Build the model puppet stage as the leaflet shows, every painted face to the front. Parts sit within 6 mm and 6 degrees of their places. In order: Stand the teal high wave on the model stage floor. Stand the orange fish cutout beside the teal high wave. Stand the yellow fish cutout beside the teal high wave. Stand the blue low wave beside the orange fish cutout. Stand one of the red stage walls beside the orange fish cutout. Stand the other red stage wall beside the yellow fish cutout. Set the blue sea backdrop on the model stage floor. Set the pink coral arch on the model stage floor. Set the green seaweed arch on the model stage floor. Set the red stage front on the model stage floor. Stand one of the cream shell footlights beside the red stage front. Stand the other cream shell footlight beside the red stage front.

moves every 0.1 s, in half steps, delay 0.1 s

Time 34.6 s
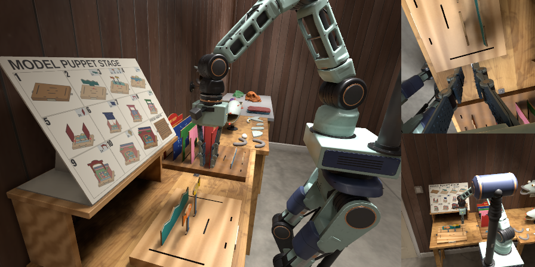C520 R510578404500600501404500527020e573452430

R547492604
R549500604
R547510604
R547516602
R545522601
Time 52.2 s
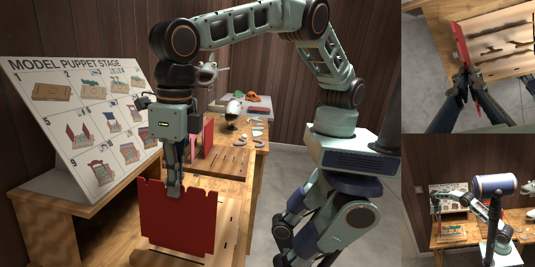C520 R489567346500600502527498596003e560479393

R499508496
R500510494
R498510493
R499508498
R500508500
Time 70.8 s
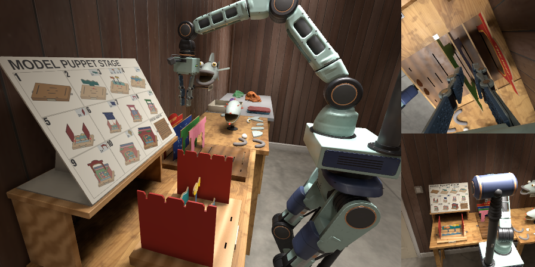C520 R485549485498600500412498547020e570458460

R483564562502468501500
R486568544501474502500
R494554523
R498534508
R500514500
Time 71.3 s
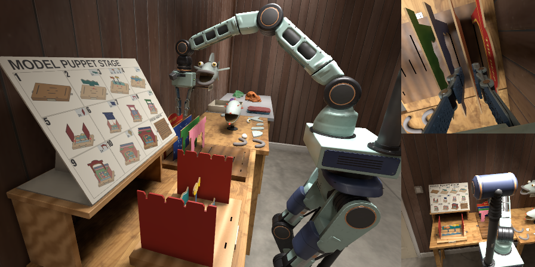C520 R481564497497600501404497527020e563468469

hold
hold
hold
hold
R499512502501500498500
R499526502499500496500
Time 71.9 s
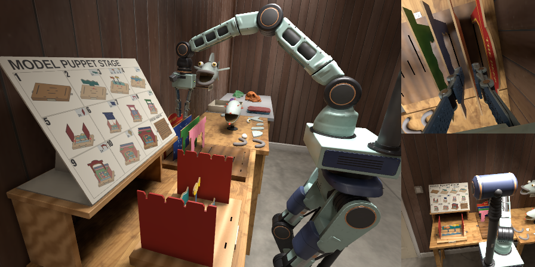C520 R481565497497600501404496528020e563468469

R499542502
R499550502
R500542500
R498526499
R500512500
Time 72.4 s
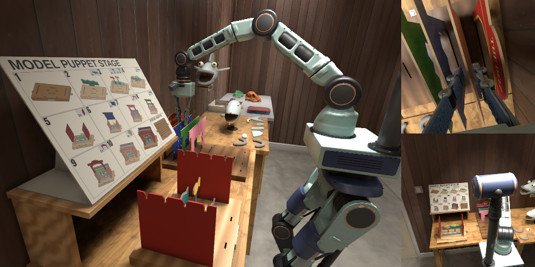C520 R481575497499600501404499528020e560472471

hold
hold
R500498500500500500480
hold
hold
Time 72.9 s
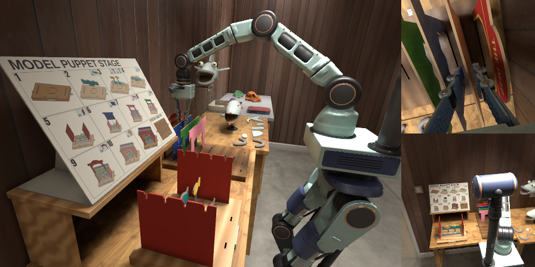C520 R481576497499600501404498528017e559473471

hold
hold
hold
hold
hold
R500488500
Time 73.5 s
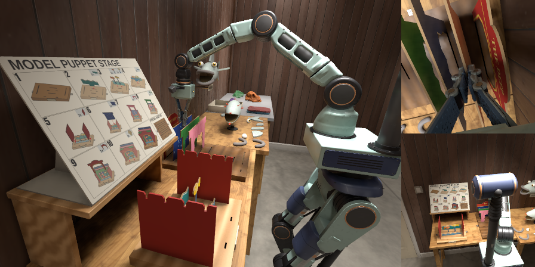C520 R481576497499600501404498528003e559473471

R500472500
R500446500
R502424499
R505404495
R508394492
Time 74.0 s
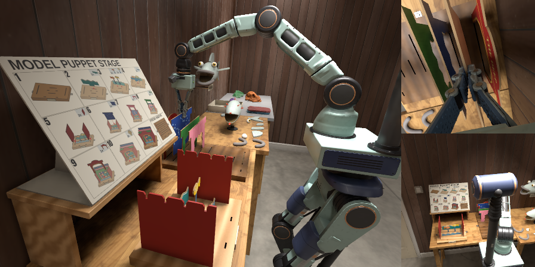C520 R481563497498600501404498528003e562469470

R510388486
R516390479
R520390472
R523394467
R528400458
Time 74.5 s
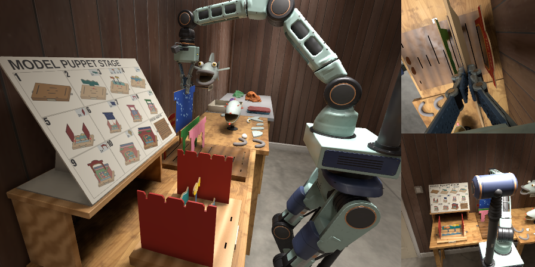C520 R485534492498600501404498528003e569460465

R533406447
R536414435499498498500
R537424425
R535440414
R534452405
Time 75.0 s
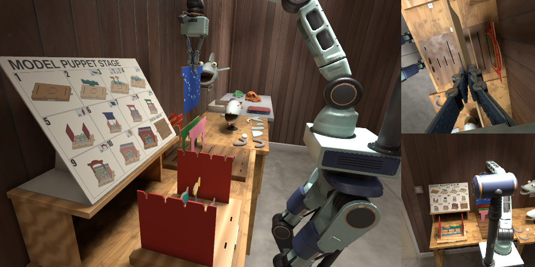C520 R494510475499600501404499527003e579450456

R531466399
R526478393
R521492390499500498500
R513500388
R505508389
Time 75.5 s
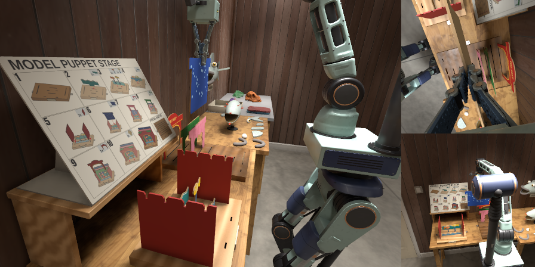C520 R502504444500600501404499527003e589443444

R501514388
R494518391
R486522391
R478524390498500499500
R473526391
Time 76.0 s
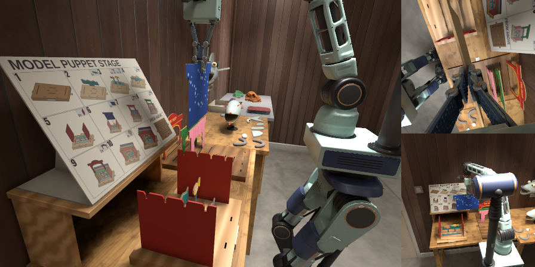C520 R500509417500600501404500527003e586444438

R466526396
R459526396
R452528402500500500500
R448532407
R448542422
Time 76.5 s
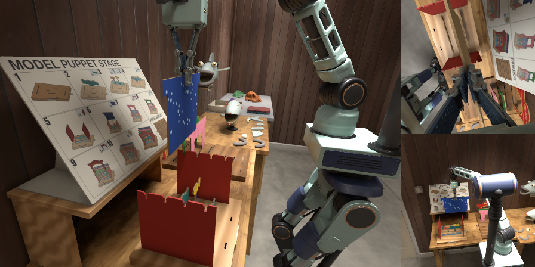C520 R487517387501600502404501527003e565459424

R456550439
R472546466
R489536487
R498518499
hold
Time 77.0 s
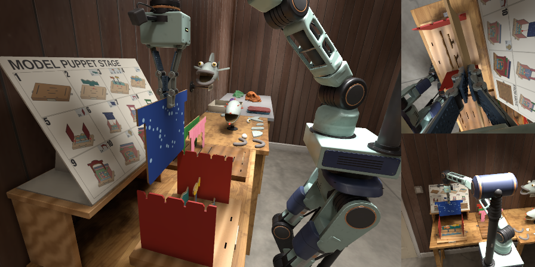C520 R481527378501600501404500527003e558467418

hold
hold
R500510500499500498500
R498522501
R498534501
R498544499
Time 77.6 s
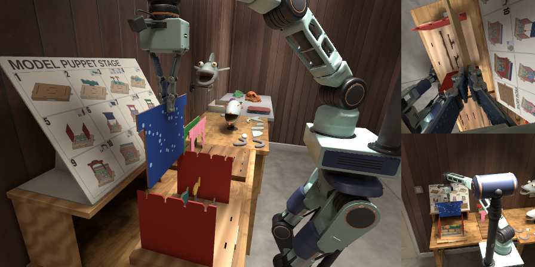C520 R481531378502600500404501527003e557468418

R500564500
R500584500
R499596502
R499594502
R500588500
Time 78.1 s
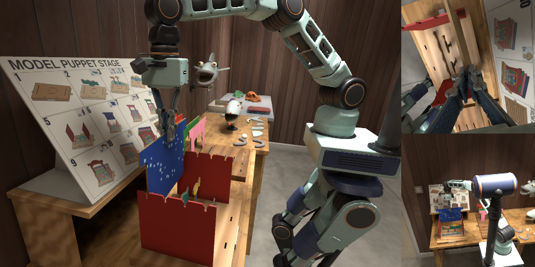C520 R481554378502600500404502527003e555469420

R500580500
R500560500
R500540500
R502526501
R500520500
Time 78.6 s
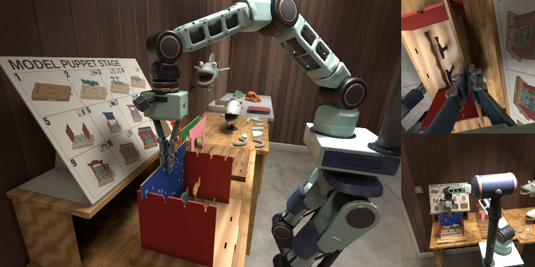C520 R481569378502600500404502527003e553473420

R500512500
hold
hold
R500500500500502500514
hold
